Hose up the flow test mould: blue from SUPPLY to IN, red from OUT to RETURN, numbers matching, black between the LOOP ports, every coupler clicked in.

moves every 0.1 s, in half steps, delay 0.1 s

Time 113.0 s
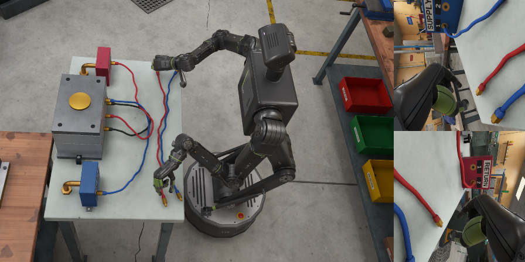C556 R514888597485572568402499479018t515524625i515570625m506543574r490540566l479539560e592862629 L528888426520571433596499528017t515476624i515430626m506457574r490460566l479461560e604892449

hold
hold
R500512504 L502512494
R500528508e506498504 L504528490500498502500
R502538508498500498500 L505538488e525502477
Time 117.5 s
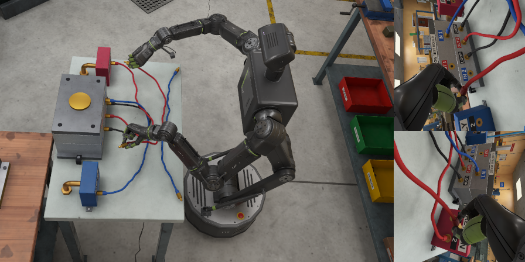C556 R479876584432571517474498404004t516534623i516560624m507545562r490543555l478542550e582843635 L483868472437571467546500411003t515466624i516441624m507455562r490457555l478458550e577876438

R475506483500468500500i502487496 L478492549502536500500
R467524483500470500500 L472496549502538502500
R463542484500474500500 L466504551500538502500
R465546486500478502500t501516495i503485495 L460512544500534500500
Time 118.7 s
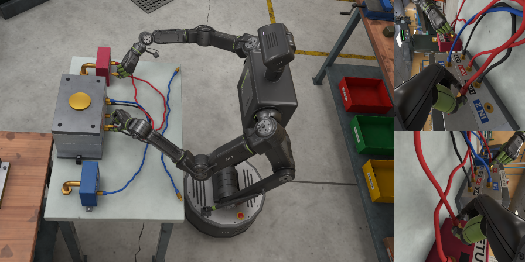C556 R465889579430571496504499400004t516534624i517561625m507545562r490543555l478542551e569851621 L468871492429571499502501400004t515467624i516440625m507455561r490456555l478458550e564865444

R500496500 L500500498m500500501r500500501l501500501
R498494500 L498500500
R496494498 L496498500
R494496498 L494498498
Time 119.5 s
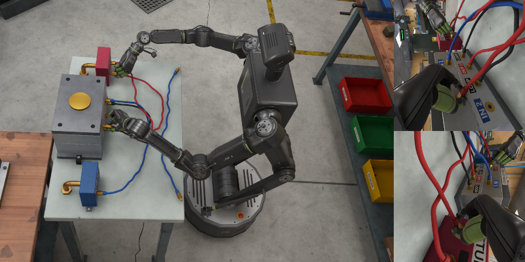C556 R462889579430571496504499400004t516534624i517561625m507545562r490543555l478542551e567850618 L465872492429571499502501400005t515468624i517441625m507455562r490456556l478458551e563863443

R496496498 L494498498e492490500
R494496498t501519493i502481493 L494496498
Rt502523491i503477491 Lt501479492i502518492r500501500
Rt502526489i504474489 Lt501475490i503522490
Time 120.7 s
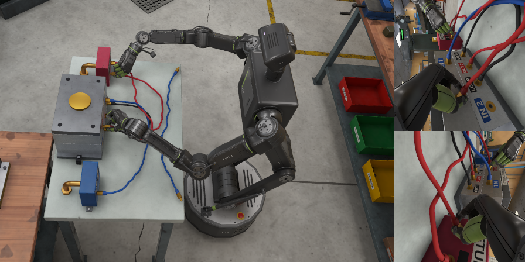C556 R462889579430571496505499400003t517535623i516560624m507545562r490543555l478542551e565850617 L464872492430571499502501400003t516466624i516441624m507455562r490457556l478458551e561861442

R494494500500498500500 L496494496
R488494499500500504500 L490494496500500502500
R484494501 L484494495500500506500
R482496501500500504500 L480496495500500506500
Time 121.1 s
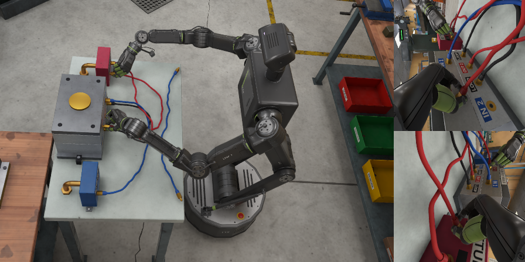C556 R461889578430571494506498400003t518535623i516560624m507545562r490543555l478542551e564850615 L463871492430571500501500400003t516466624i516442624m507455562r490457556l478458551e560860443

R478494501500502506500 L480496493500498506500
R474494503502502508500t500534483 L476496493500498506500
R470494505502502508500 L472496491500498506500
R468494505t500533483 L470496489500498506500
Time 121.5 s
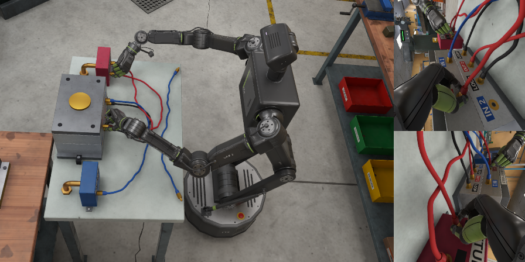C556 R459888579428569494507499400002t520535623i516560624m507545562r490543555l478542551e562850613 L461871492428569499501500400003t518467624i516442624m507455562r490457556l478458551e560859444

R472494505500502504500 L476498491
R476492505 L476498489t501465482i506532482
R474494503
R478494503 L478498489
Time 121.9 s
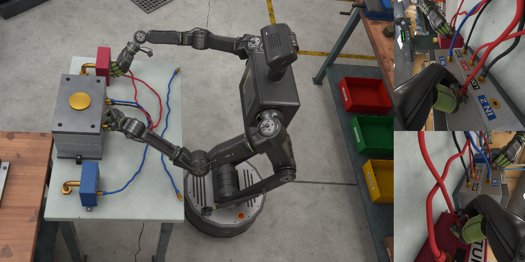C556 R458888579428569494507499400002t521536623i516560624m507545562r490543555l478542551e561850612 L461870493428569500501500400003t520467624i517442624m507455562r490457556l478458551e559859444

R490496502 L490500494
R502498500e517502523 L502502494
R502498500e513500517 L504502494
Re504500504
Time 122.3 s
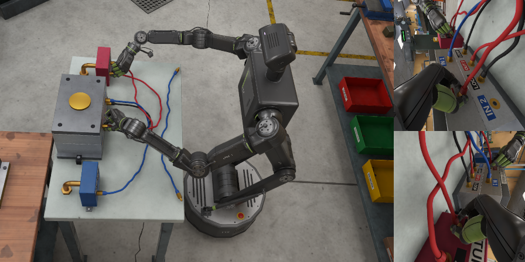C556 R459889579427568494507499400002t520535623i516560624m507545562r490543555l478542551e563850615 L461871493427569499501500400003t518467624i516442624m507455562r490457556l478458551e561860443

hold
hold
R502496500500502502500 L500500494
R506496500 L504500494
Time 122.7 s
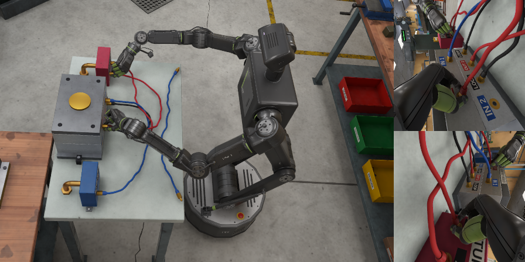C556 R459889579427568494506499400002t520535623i516560624m507545562r490543555l478542551e564850616 L462871492427568499502501400003t518467624i516442624m507455562r490457556l478458551e561861443

Rt501534483
R508496500
Lt504465482
hold
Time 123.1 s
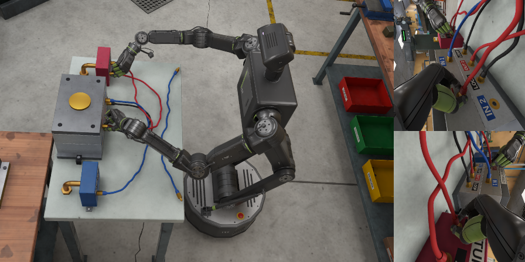C556 R459889579426567495506498400002t519535623i516560624m507545562r490543555l478542551e565851616 L462871492427568499502501400003t518467624i516442624m507455562r490457556l478458551e561861443

L506500494
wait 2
L504500496500500500500
Re496508490
R506496498e499520480
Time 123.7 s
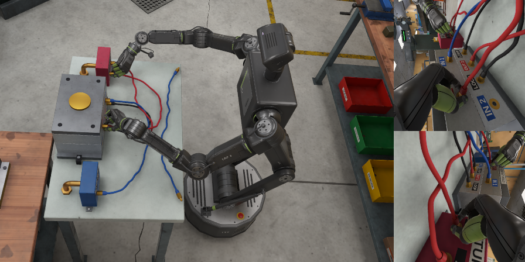C556 R459889579426567495506498400002t519535623i516560625m507545562r490543555l478542551e565851616 L462871492427568499501501400003t518467624i516442624m507455562r490457556l478458551e561861443

Re499526476
Re497528474
R508498496t503534482e497528472
Re495526468
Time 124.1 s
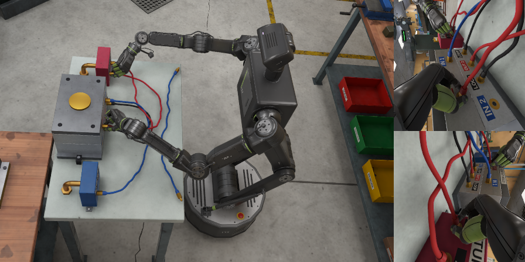C556 R459888579426567495506498400002t519535623i516560624m507545562r490543555l478542551e566857611 L462871492427568499501501400003t518467624i516442624m507455562r490457556l478458551e561861443

Re496524466
Re493520470
L506498496
hold
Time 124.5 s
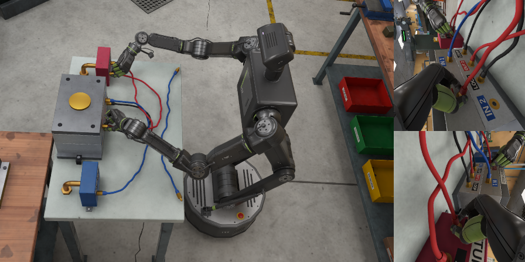C556 R459888579426567495505498400002t520535623i516560624m507545562r490543555l478542551e565861606 L462871492427568499501501400003t518467624i516442624m507455562r490457556l478458551e561861443

hold
R504498498t502522491i504479491 L502500496t503477491i504521491
R500498498t500504499i500496499 L500498496t500496499i500504499
Rt500498500i500502500 Lt500502500i500498500
R504494498t499496500i499503500 L502494496t500504500i500497500
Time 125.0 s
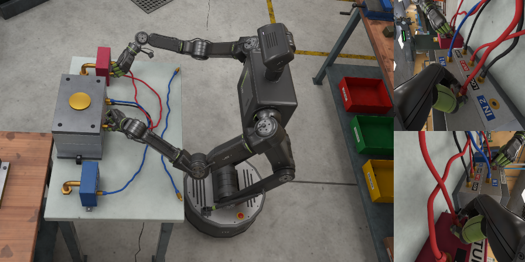C556 R459888579426567495505498400004t520534624i516561625m507545562r490543555l478542551e565861606 L462871492427568499501500400005t518468624i516440625m507455562r490457556l478458551e561861443

R518478497t499491500i500507500m500500502r500499501l500499501 L516480497t500509500i500493500m500500502r500501501l500501501
R536460500500502500500t497490500i500509500m500497504r500497503 L532462495500496502500t499508500i500491500r500501502
R558450505500514500500t497494500i500505500m500499506r500499505l501498505 L555450488500488500500t498505500m500501507r500502506l501502505
R570450507500526500500t497498500m500500506r500499504l500499504 L569450479502478500500i499498500m500500506r500501504l501501503
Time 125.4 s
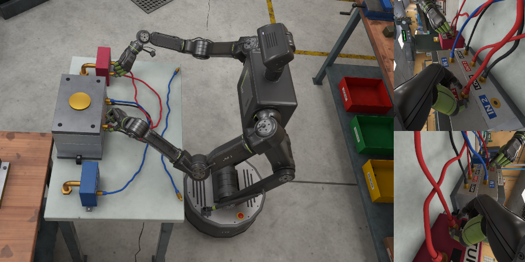C556 R464883579426567497503499400017t518525624i516570625m507543565r490541557l478541552e571863612 L466866491427568497504500400017t517476624i516432625m507455564r490458557l478459552e564862439

R566466507500532498500m500500506r500499507 L567464471502470500500i499500501m499500506r500503504l501501505
R554484506498534498500t498500501m500500505r500499505l500499504 L558484466500466500500m499501505r500502503l500501504
R546492508498536500500m500499503r500500504l501499504e546524512 L550494462500464498500m500500502r500501503
R544494508500538500500m500500502 L548496462502464498500t499499501m500500502
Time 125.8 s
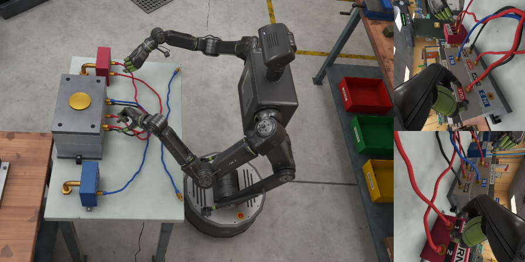C556 R477878582428568514479498402018t515524624i515570625m507544572r490540565l478539557e584868619 L480860485429568481526501404018t516477624i515430626m506456572r490461563l479461558e570868434

R546492506500538500500 L550494462502464500500m500500502r500499501l500500501
R548490508498538500500 L550492462500464500500r500499501
R548490510498538500500 L550492462500464498500r500499501
R546492510500538500500 L550494462500464498500r500499501
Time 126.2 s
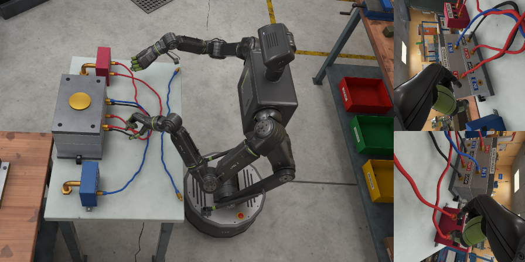C556 R487876585435569533453497412018t515524625i515570625m507543574r490540566l479539559e592873618 L491860476437569464551502414017t515476625i515430626m506457574r490460565l478461559e576872433

R544492510500538498500 L548496464500464498500
R546494510500538498500 L548494462500464500500
R546494510500538500500e511528468 L548498462500466500500
R546494510500538500500e510528464 L550502460500464498500
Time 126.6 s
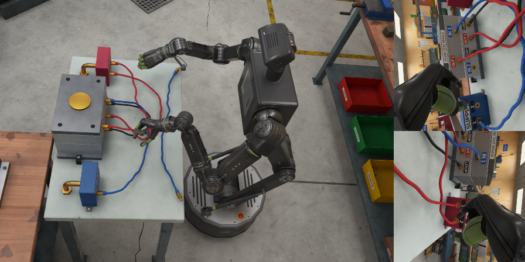C556 R497875589448570549430497429018t515524625i515570625m507543574r490540566l479539559e596878613 L501859467449570449572502431017t515476625i515430626m506457574r490459566l478461559e579875433

R544496510500538498500 L552512460500464498500
R544498510500538498500 L552520460500464498500
R544502510500538500500 L554530456500464498500
R544504512500538500500 L556534454498464500500
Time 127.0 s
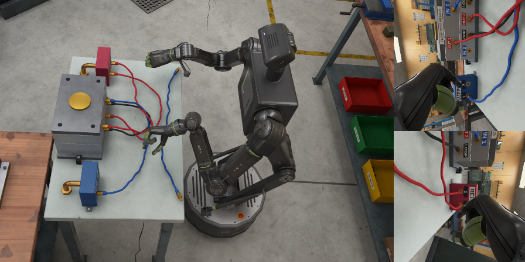C556 R507875592464571561413497452018t515524625i515570625m507543574r490540566l479539559e598883607 L513863458466571438588501453017t515476625i515430626m506457574r490459566l478461559e585879432

R546504512500538498500 L556536454498464500500
R544502512500538498500 L556536456500464498500
R542504512500536498500 L554536456500464498500
R544504512500536498500 L552538456500464498500
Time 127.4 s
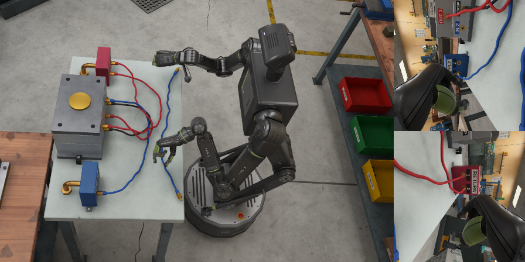C556 R517877595483571568402498478018t515524625i515570625m507543574r490540566l479539559e599886601 L525871448484571431598501478017t515476625i515430626m506457574r490459566l478461559e595883430

R543506514500538500500 L550538458500466498500e551526516
R543510514500538500500e508516460 L546536462500464500500e556534541
R543518514500538498500e519524439 L542536466500464500500e554534554
R543526514500536498500e527526431 L537534470498466498500e547530558
